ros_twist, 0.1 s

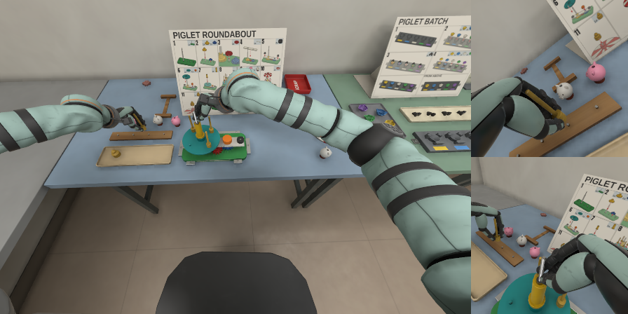R 546 125 152, -18 54 -82, 94 33 1, 0, tips 9 37 102, 20 44 106, 4 42 105. L 585 351 71, 9 -16 -98, -99 -16 -7, 4, tips 14 -30 104, 21 -51 107, 5 -41 103. Base. Head 1 46. Camera 171 2 518, 54 1 -84, 2 -100 0

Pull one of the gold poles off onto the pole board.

right_twist: {linear: {x: 0.000, y: 0.000, z: 0.000}, angular: {x: 0.00, y: 0.00, z: 0.00}}
right_gripper: {position: 0.000}
right_thumb: {thumb_x: 0.000, thumb_y: 0.000, thumb_z: 0.000}
right_index: {index_x: 0.000, index_y: 0.000, index_z: 0.000}
right_middle: {middle_x: 0.000, middle_y: 0.000, middle_z: 0.000}
left_twist: {linear: {x: 0.037, y: 0.089, z: -0.082}, angular: {x: 0.00, y: 0.00, z: 0.00}}
left_gripper: {position: 0.000}
left_thumb: {thumb_x: 0.000, thumb_y: 0.000, thumb_z: 0.000}
left_index: {index_x: 0.000, index_y: 0.000, index_z: 0.000}
left_middle: {middle_x: 0.000, middle_y: 0.000, middle_z: 0.000}
cmd_vel: {linear: {x: 0.000, y: 0.000}, angular: {z: 0.00}}
head: {pan: 0.00, tilt: 0.00}
